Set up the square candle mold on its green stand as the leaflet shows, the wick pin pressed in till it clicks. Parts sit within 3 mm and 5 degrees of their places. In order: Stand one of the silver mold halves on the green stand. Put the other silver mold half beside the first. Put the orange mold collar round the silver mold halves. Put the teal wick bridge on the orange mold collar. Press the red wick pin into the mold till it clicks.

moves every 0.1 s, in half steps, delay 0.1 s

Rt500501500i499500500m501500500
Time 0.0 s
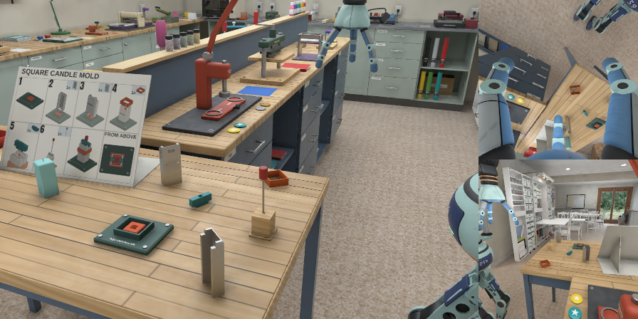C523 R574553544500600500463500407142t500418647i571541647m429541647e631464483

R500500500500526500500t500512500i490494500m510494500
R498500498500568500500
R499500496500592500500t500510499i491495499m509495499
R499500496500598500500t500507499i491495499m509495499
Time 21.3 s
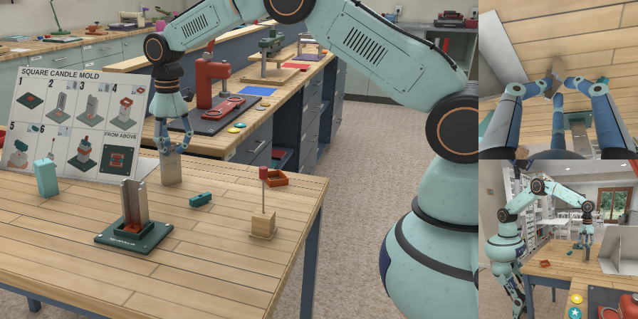C523 R457600506500600500551500414022t500481646i517510647m484509647e526506464

Rt500505500i495497500m505497500
Rt500505500i495497499m505497499
Rt500505500i495497499m505497499
Rt500505500i495497500m505497500
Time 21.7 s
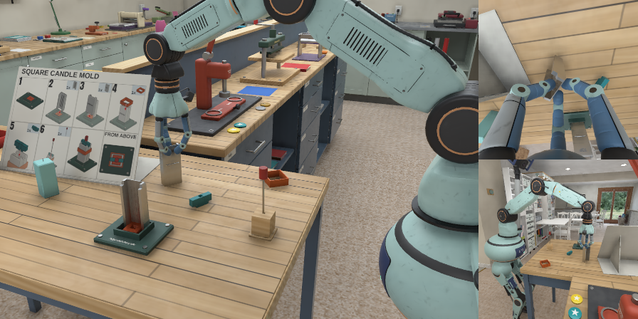C523 R457601506500600500551500414008t500488647i511506647m490506647e526506464

Rt500499500i499500500
Rt500499500i501500500m505497500
Rt500507497i493495496m507495496
Rt500518490i480488486m519488485
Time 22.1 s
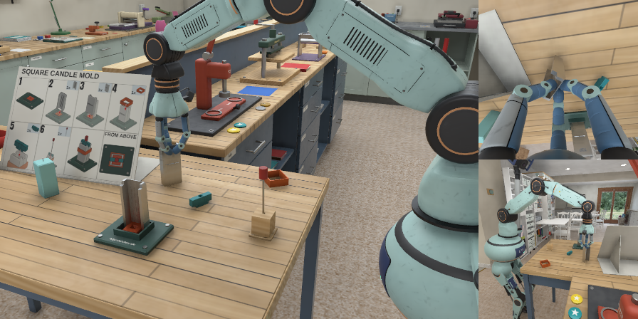C523 R457600506500600500551500414005t500488647i509506647m494505648e526506464

Rt500527483i469482474m528483473
Rt500528481i469481471m530481470
R500498500
R500492500i470482472
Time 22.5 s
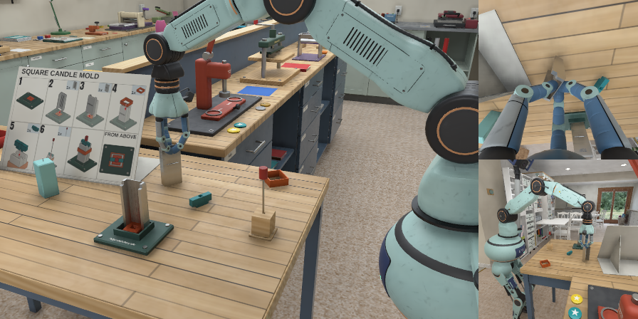C523 R457601506500600500551500414000t500491646i505504645m495504646e526506464

R500484500
R500476500
R500470500
R500480500
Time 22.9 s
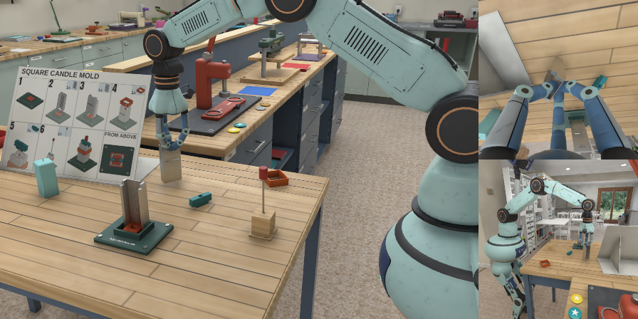C523 R457597506500600500551500414000t500491646i505504645m495504646e527505463

R500492500
hold
hold
R484496471500502500500
R466494442500504500500
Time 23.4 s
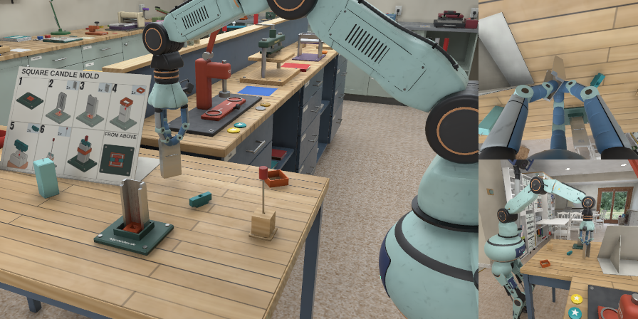C523 R456595505500600500551500414000t500491646i505504645m495504646e527504462

R451490418502516500500
R443488403500530500500
R439486394500536500500
R438488396500538500500
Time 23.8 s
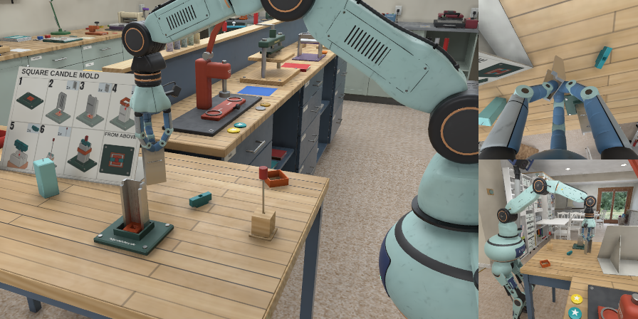C523 R445593486500600500537500407000t500491646i505504645m495504646e522506453

R437488394500538500500
R439490392500538500500
R443492393500536500500
R445492389500536500500
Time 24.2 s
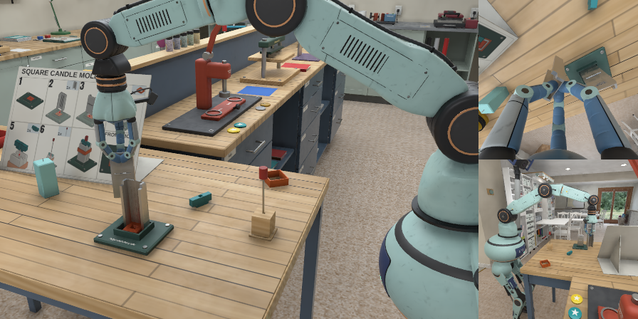C523 R431590463500600501509501400000t500491646i505504645m495504646e514513442

R458496387500536500500
R474500387500538500500
R515500411500534500500
R557500440500530500500
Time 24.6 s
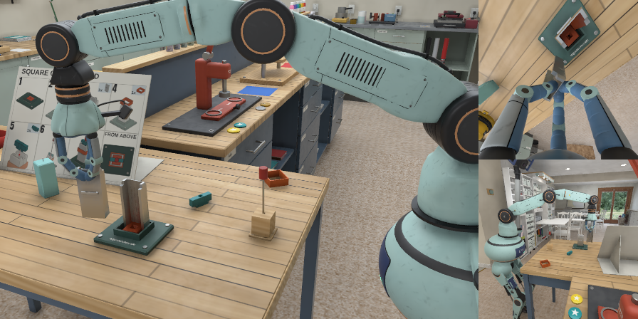C523 R424590438501600501481501402000t500491646i505504645m495504646e511516430

R575500469500526500500
R571504498500518500500
R551508522498510500500
R530508533498504500500
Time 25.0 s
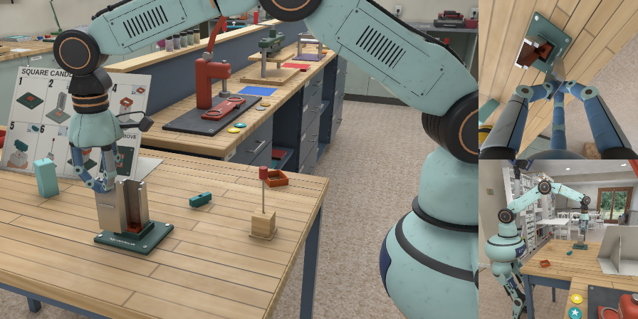C523 R439591434501600501465502406000t500491646i505504645m495504646e521499430

R514506528
hold
hold
hold
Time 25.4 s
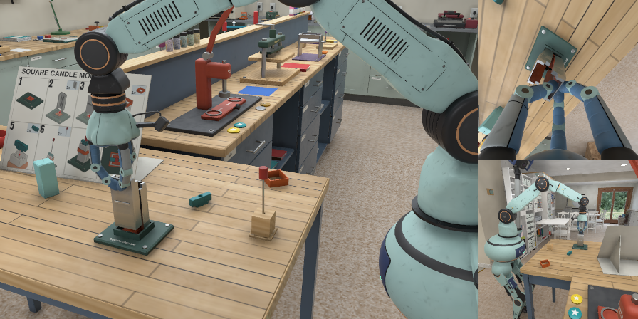C523 R441592438501600501464501407000t500491646i505504645m495504646e522498432

hold
hold
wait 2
R501506506502502498500
R503512510
